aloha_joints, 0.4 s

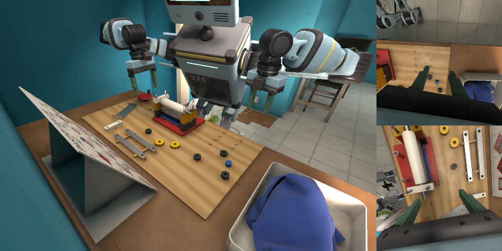R joints 146 41 -91 113 -69 85 -8, 462 -125 173, 2 17 -98, 99 -15 -1, 94. L joints 153 72 -94 125 -70 103 34, 399 333 181, 0 0 -100, 35 94 0, 48. Torso joints 266. Base. Camera 1002 401 470, -72 -42 -55, -51 86 2
[2.671, 1.253, -1.638, 2.175, -1.222, 1.806, 0.597, 0.44, 2.546, 0.707, -1.596, 1.978, -1.210, 1.479, -0.138, 0.85, 0.266, 0.000, 0.000, 0.000]

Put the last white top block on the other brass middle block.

[2.673, 1.252, -1.637, 2.175, -1.221, 1.808, 0.597, 0.44, 2.390, 0.831, -1.625, 1.796, -1.272, 1.347, -0.484, 0.85, 0.265, 0.000, 0.000, 0.000]
